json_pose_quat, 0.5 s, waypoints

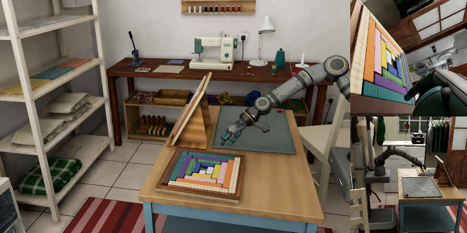R 592 22 70, 40 -3 -92, 66 70 27, 17, tips 12 18 104, 13 60 105, 5 37 62. Base. Camera 539 1178 702, 21 -89 -40, -98 -21 -3
{"arm": {"position": [0.592, 0.022, 0.070], "rotation": [0.195, 0.381, 0.901, 0.068], "gripper": 0.017, "thumb": [0.012, 0.018, 0.104], "index": [0.013, 0.060, 0.105], "middle": [0.005, 0.037, 0.062]}, "base": [0.000, 0.000, 0.000]}

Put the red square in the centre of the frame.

{"arm": {"position": [0.524, -0.120, 0.070], "rotation": [0.155, 0.641, 0.751, 0.012], "thumb": [0.012, 0.019, 0.104]}}
